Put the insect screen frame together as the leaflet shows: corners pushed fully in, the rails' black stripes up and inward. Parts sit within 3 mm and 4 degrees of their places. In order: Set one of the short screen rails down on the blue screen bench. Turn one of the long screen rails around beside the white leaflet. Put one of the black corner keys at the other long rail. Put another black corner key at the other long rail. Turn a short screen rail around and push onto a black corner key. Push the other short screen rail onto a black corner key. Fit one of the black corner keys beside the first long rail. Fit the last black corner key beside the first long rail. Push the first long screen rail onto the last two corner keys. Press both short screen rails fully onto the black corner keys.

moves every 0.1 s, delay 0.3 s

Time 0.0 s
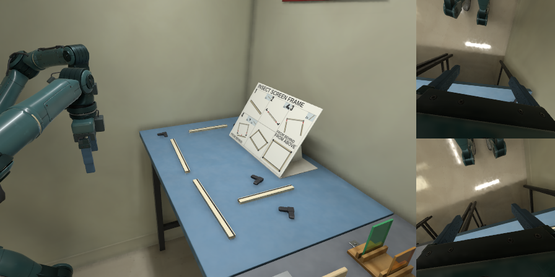C526 R423597408500600501470499595110e413556334 L396592471499600500470500595110e330552503

hold
R500498500 L500498500
R500491500e500491500 L500491500e500491500
R500483500e500482500 L500483500e500482500
R500477500e500478500 L500478500e500478500
R500474500e499478501 L500474500e500478499
R500476500e499479501 L500475500e500479499
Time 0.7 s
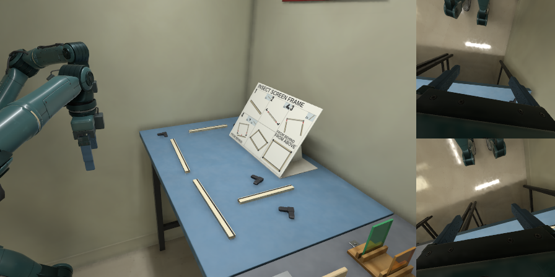C526 R423593408500600501470499595110e413554334 L396588471499600500470500595110e330550503

R500480500e500480500 L500480500e500480500
R500481500e500480500 L500481500e500480500
R500481500e500480500 L500481500e500480500
R500482500e501481500 L500482500e500481501
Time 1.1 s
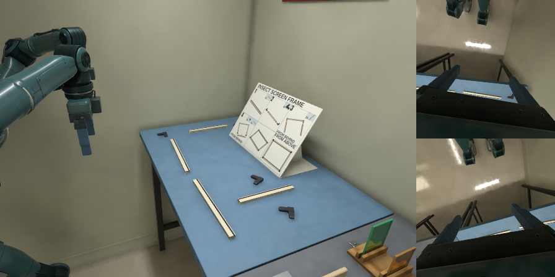C526 R423583408500600501470499595110e413544335 L396578471499600500470500595110e331540502

R500487500e502482499 L500486500e500482502
R500494500 Le500489501
hold
L500500500
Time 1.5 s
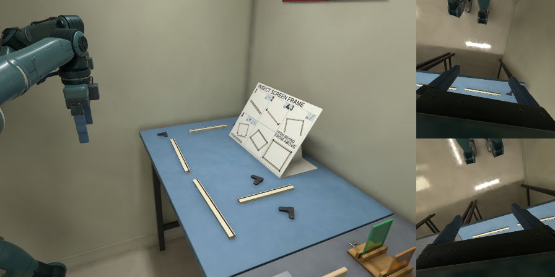C526 R423574408500600501470499595110e413535335 L396569471499600500470500595110e331531502

hold
hold
R506500491500501500460 L500499500500500500460
R513502480499503500460 L500500500500500499460
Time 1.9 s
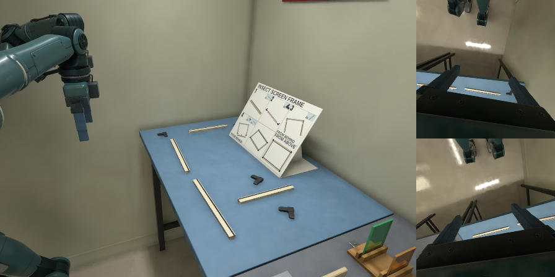C526 R423574408500600501470499595110e414533334 L396569471499600500470500595110e330529503

R520506469499505500460 L500500499500500499460
R525510463500506500460 L500500500500500500460
R527516461500507500460e501512467 L500500500500500500460
R526521461500506500460e500513468 L501500500500500500460
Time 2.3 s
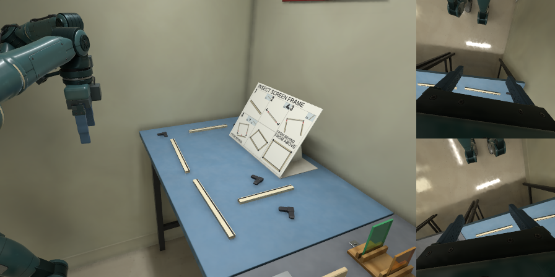C526 R427574402500600500473500596095e414534331 L396569471500600500470500595091e330529503

R524524463500506500460e500516471 L500499500500500500462
R524527465500506500468e500518473
R523530467500505500500e500518476 L500500500
R521533467499505500500e499518478
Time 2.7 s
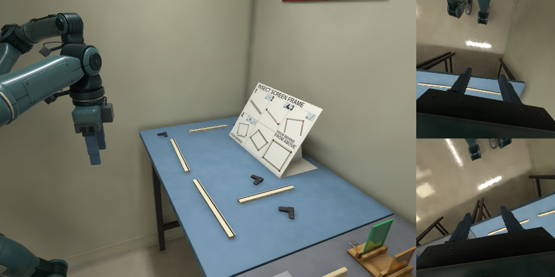C526 R439582385500600500482500598059e415539316 L396569471500600500470500595055e330529503

R520535469500505500500e499519480
R520536471500505500500e498519481
R519537472500505500500e498518484
R518538473500504500500
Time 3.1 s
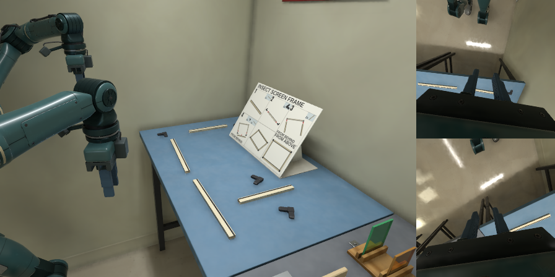C526 R449596371500600500491500600031e415548305 L396569471500600500470500595031e330529503

R517539474500504499500
R517541474499504499500
R517541476500504500500
R515540478500504500500
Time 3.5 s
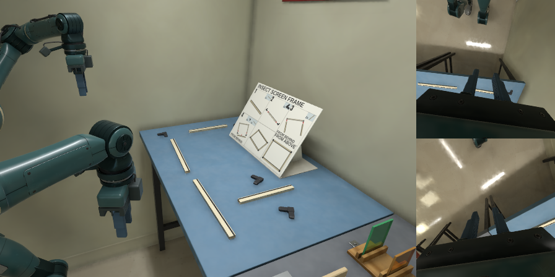C526 R458613358500600500498500600031e415556298 L396569471500600500470500595031e330529503

R511530483500503500500
R507520489
R503510494500501499500
hold
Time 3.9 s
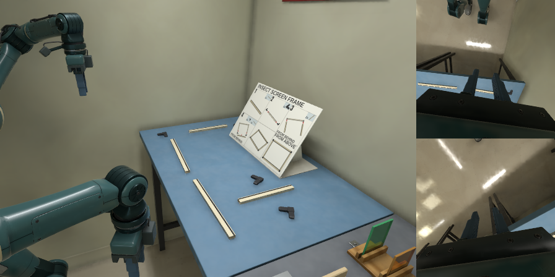C526 R465631348499600500504500600031e415565294 L396569471500600500470500595031e330529503

hold
hold
hold
B505499504
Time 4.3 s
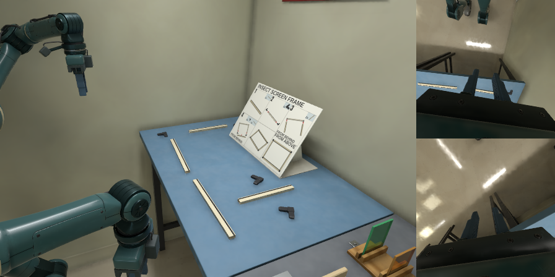C526 R467635346500600500505500600031e415567293 L396569471500600500470500595031e330529503

B515496511
B525494518
B535492525
B543490531
R501500501 B550489537
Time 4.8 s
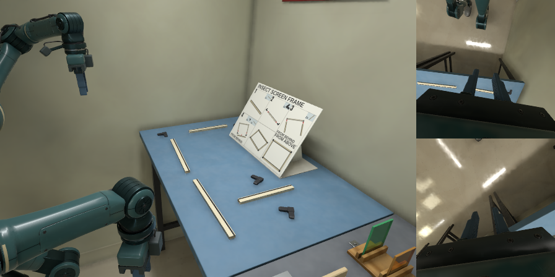C526 R470634349501600500504500600031e419567295 L396568472501600500468500595031e331529503

B556488541
B561487545
B563487546
B564487547
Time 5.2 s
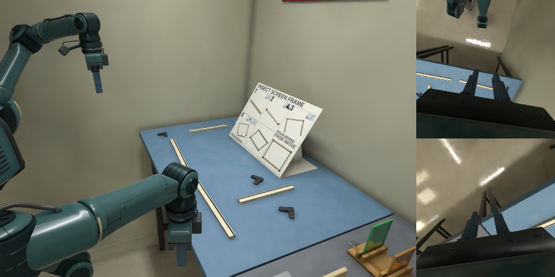C526 R492635364500600500494500600031e446567306 L407569481500600500460500592031e339529506

B563487547
B561487545
B557488542
B551489538
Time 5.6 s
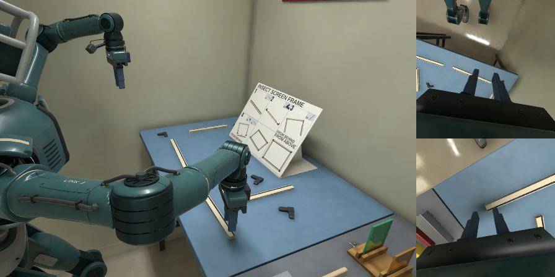C526 R522635393500600500480500598031e484567328 L422569496500600500447500585031e350529510

B544490533
B536491527
R499500499500500500500 B527494520
B517496512
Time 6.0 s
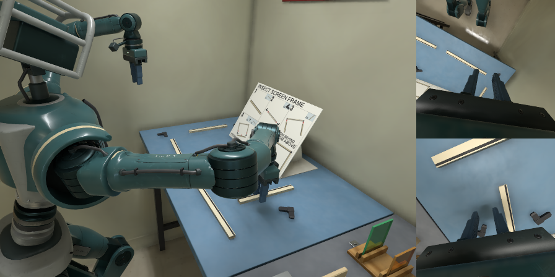C526 R545635422500600500467500595031e516567354 L433569511500600500436500577031e359529516

R499499500 B507498505
hold
hold
hold
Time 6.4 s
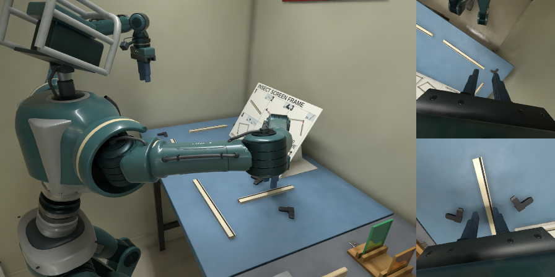C526 R555635438500600500461500592031e531567368 L437569520500600500431500573031e364529520

hold
hold
hold
R498512501
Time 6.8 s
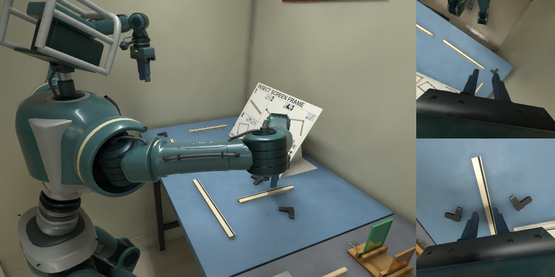C526 R555635438500600500461500592031e531567368 L437569519500600500431500573031e364529520

R497523502
R498524502
R500518501
R500514500
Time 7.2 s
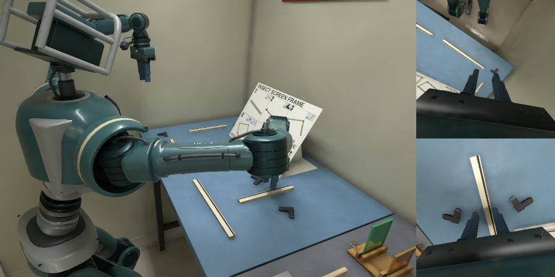C526 R555638438500600500461500592031e532568368 L437569519500600500431500573031e364529520

R499512500
R500510500
R500507500
R500504500
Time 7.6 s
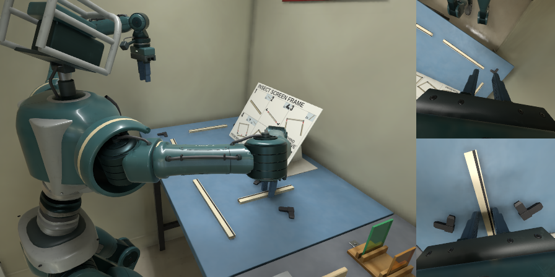C526 R555646439500600500461500592031e532571370 L437569519500600500431500573031e364529520

hold
hold
hold
hold
R500502500
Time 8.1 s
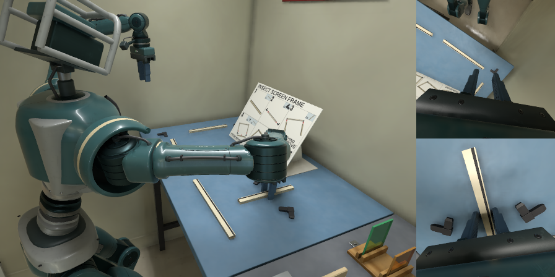C526 R555648439500600501461499592031e532572370 L437569519500600500431500573031e364529520

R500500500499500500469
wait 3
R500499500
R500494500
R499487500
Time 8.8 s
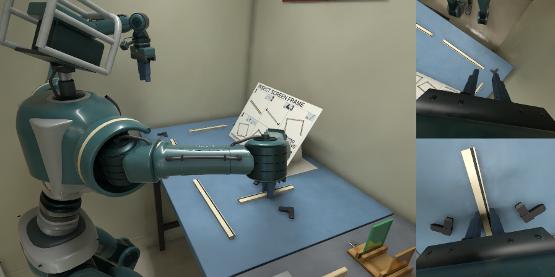C526 R555648439500600500461500592019e532572370 L437569519500600500431500573031e364529520

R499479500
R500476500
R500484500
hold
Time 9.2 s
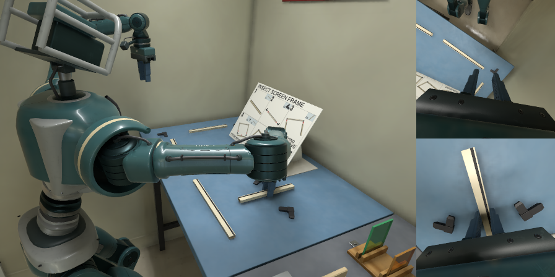C526 R555645439500600500461500592019e532571369 L437569519500600500431500573031e364529520

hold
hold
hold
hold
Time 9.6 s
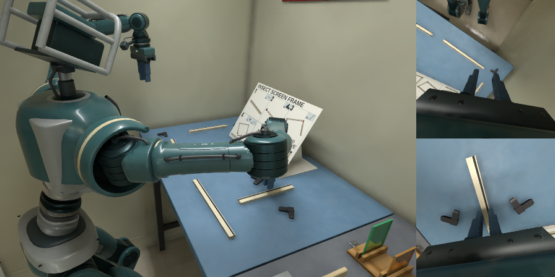C526 R554638439500600500461500592009e532569368 L437569519500600500431500573031e364529520

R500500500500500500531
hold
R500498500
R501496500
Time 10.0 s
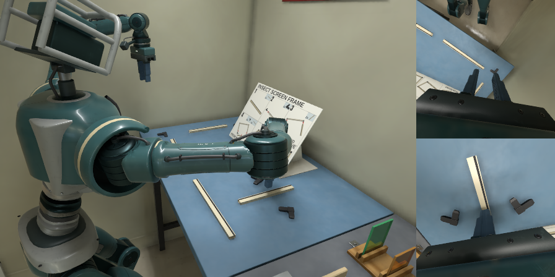C526 R554638439500600500461500592000e532569368 L437569519500600500431500573031e364529520

hold
hold
hold
hold
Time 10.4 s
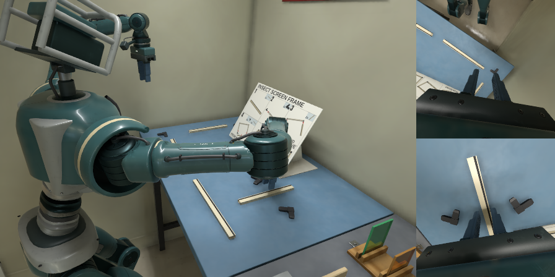C526 R555638439500600500461500592029e532569368 L437569519500600500431500573031e364529520

hold
R500506499500499500500
R500512498
R500515498
R500516500
R500515500
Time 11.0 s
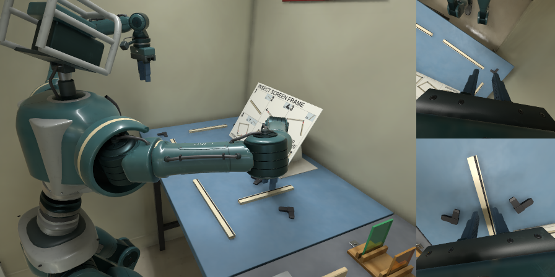C526 R555638439500600500461500592031e532569368 L437569519500600500431500573031e364529520

R500513500
R500509500
R500507500
hold
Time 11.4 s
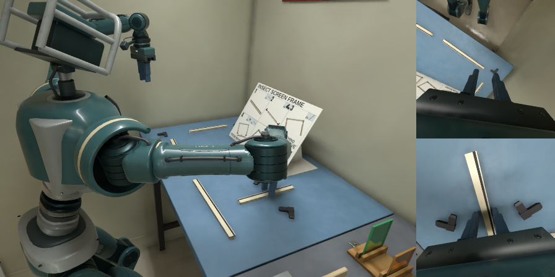C526 R555645438500600500461500592031e532572369 L437569519500600500431500573031e364529520

R500502500
hold
R500502500500500500469
hold
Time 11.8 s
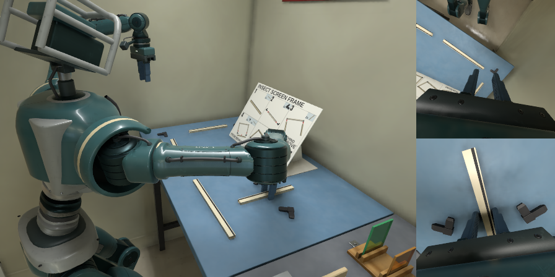C526 R555648438500600500461500592031e532573369 L437569519500600500431500573031e364529520

hold
hold
hold
hold
R500499498
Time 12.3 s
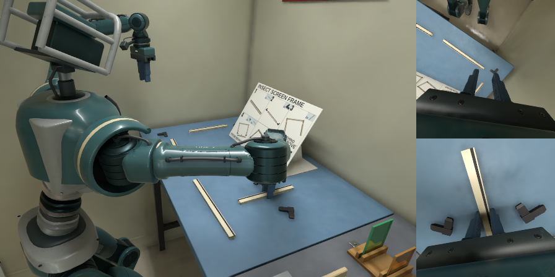C526 R555648439500600501460500592019e532573369 L437569519500600500431500573031e364529520

R500493498
R500483500
R500475501
R500479501
R500490500
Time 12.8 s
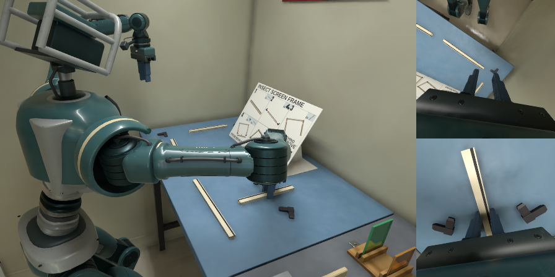C526 R555647438500600500461500592019e532573369 L437569519500600500431500573031e364529520

R500498500
hold
hold
hold
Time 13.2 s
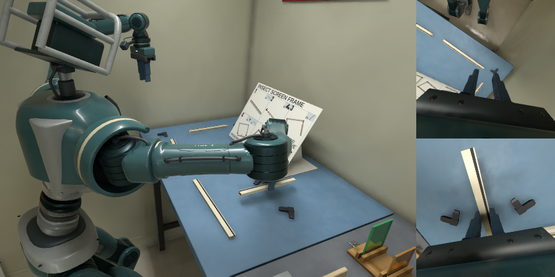C526 R555639438500600500461500592019e532570368 L437569519500600500431500573031e364529520

R495500509
R488500520
R481500531e502495526
R477500539e501494533
R475500542
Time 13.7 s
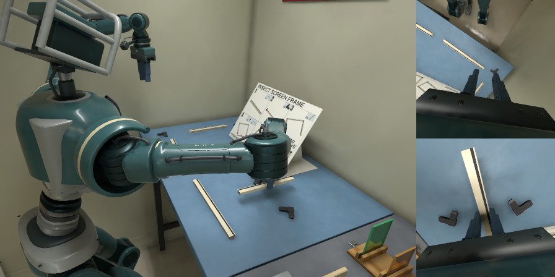C526 R553639441500600500461500592019e532570369 L437569519500600500431500573031e364529520

R474501542
R474501543
R475501543
R475501543
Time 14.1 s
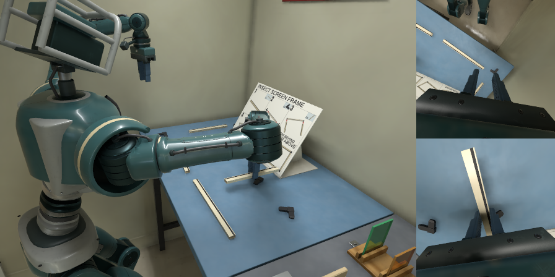C526 R542639458500600500461500592019e532568383 L437569519500600500431500573031e364529520

R475501542
R475501542e485500541
R474502543
R475502542
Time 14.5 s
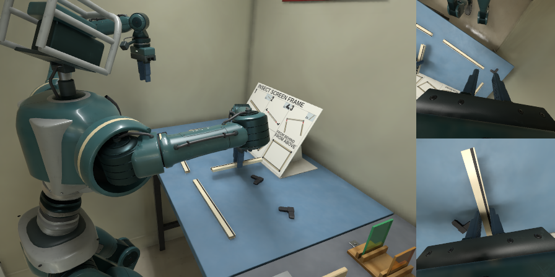C526 R530640477500600500461500592019e529570401 L437569519500600500431500573031e364529520

R476502540
R481501532
R487502520
R494506509
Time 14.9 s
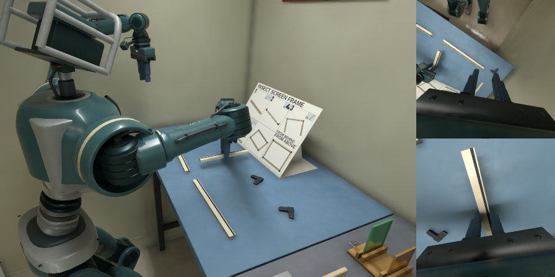C526 R518641495499600499461500592019e520571419 L437569519500600500431500573031e364529520

R499511503
R501514500
R500513499
R500509500500501499500
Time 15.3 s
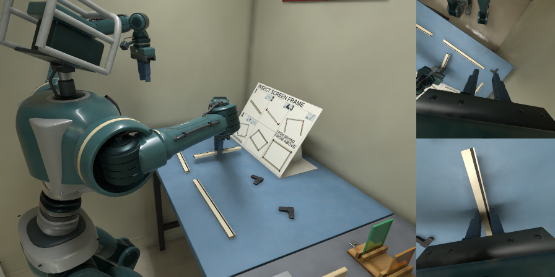C526 R513643503500600500461500592019e514574429 L437569519500600500431500573031e364529520

R500506500
R500504500500500500500
hold
hold
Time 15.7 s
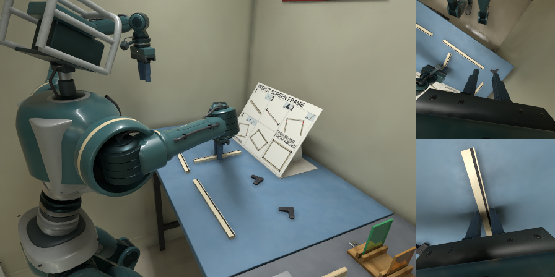C526 R513648503500600500461500592019e513577429 L437569519500600500431500573031e364529520

hold
hold
R500500500
R500500500500500500512
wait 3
R500498500
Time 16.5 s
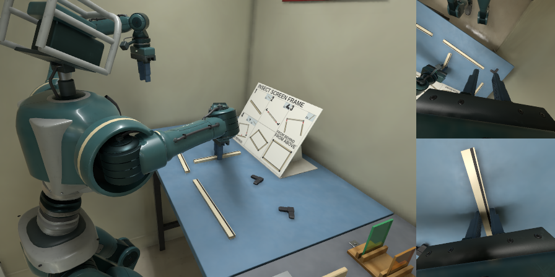C526 R513648503500600500461500592020e513577429 L437569519500600500431500573031e364529520

R500490500
R498482500500502500500
R491484501500510500500
R482491503500520500500
